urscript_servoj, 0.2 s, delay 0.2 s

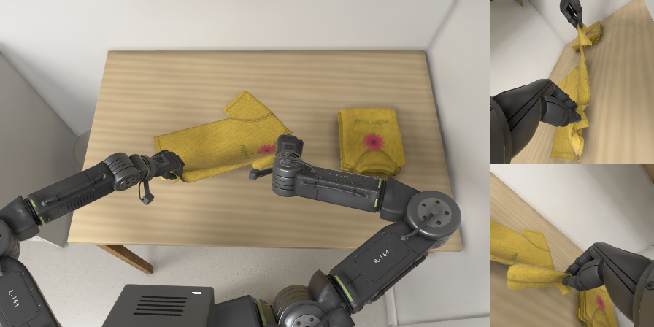R joints 117 75 -125 134 40 -75 91, 477 -316 997, 18 -8 -98, 91 -37 20, 0, tips 13 31 105, 17 44 106, 4 42 106, -10 38 103, -23 39 92. L joints 99 28 -111 99 93 -31 4, 517 -23 953, 3 -7 -100, -41 91 -8, 0, tips 12 -32 105, 17 -45 106, 5 -44 106, -11 -39 102, -23 -40 91. Torso joints 713. Base. Camera 57 -132 1952, 40 -7 -91, -26 -96 -4
servoj([2.0503, 1.3077, -2.1747, 2.3360, 0.6965, -1.3097, 1.5807]) # right
rq_move(255) # right
set_thumb([0.013, 0.031, 0.105]) # right
set_index([0.017, 0.044, 0.106]) # right
set_middle([0.004, 0.042, 0.106]) # right
set_ring([-0.010, 0.038, 0.103]) # right
set_little([-0.023, 0.039, 0.092]) # right
servoj([1.7285, 0.4963, -1.9329, 1.7277, 1.6167, -0.5436, 0.0771]) # left
rq_move(255) # left
set_thumb([0.012, -0.032, 0.105]) # left
set_index([0.017, -0.045, 0.106]) # left
set_middle([0.005, -0.044, 0.106]) # left
set_ring([-0.011, -0.039, 0.102]) # left
set_little([-0.023, -0.040, 0.091]) # left
set_torso([0.713])
set_base([0.000, 0.000, 0.0000])

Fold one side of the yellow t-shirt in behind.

servoj([2.0614, 1.3177, -2.1627, 2.3343, 0.7049, -1.3063, 1.5522]) # right
set_thumb([0.018, 0.068, 0.084]) # right
set_index([0.016, 0.023, 0.096]) # right
set_middle([0.004, 0.030, 0.100]) # right
servoj([1.7381, 0.5000, -1.9325, 1.7405, 1.5935, -0.5362, 0.1136]) # left
set_thumb([0.018, -0.069, 0.085]) # left
set_index([0.016, -0.024, 0.096]) # left
set_middle([0.004, -0.033, 0.100]) # left
set_ring([-0.011, -0.038, 0.103]) # left
set_base([0.000, 0.000, 0.0001])
